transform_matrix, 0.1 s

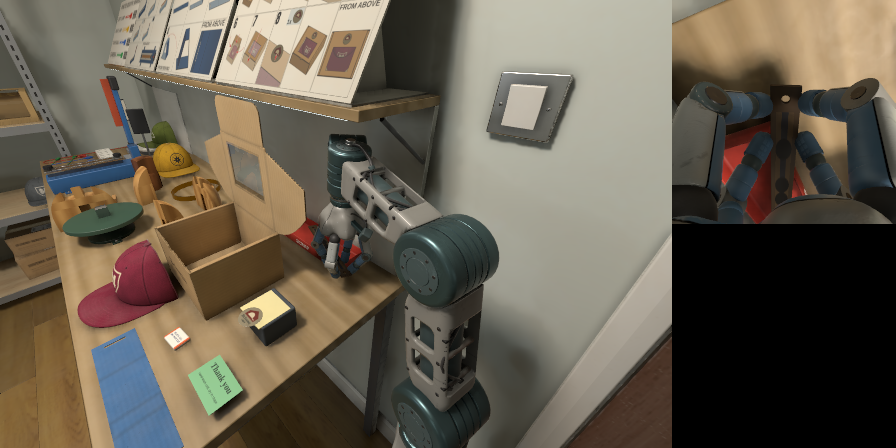R 473 -140 54, -2 5 -100, 76 65 2, 36, tips 0 -26 157, 30 0 156, 0 28 157, -29 0 157. Base. Head -29 31. Camera 19 120 483, 75 -41 -52, -48 -88 0
matrix: -0.649 0.760 -0.018 0.473 0.759 0.649 0.054 -0.140 0.053 0.021 -0.998 0.054; gripper: 0.036; thumb: 0.000 -0.026 0.157; index: 0.030 0.000 0.156; middle: 0.000 0.028 0.157; ring: -0.029 0.000 0.157
base: 0.000 0.000 0.000
head: -0.500 0.548

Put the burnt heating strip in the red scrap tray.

matrix: -0.698 0.716 -0.036 0.504 0.715 0.699 0.025 -0.148 0.043 -0.008 -0.999 0.057; gripper: 0.021; thumb: 0.000 -0.020 0.155; index: 0.019 -0.001 0.152; middle: 0.002 0.016 0.153; ring: -0.019 -0.001 0.153
head: -0.501 0.549
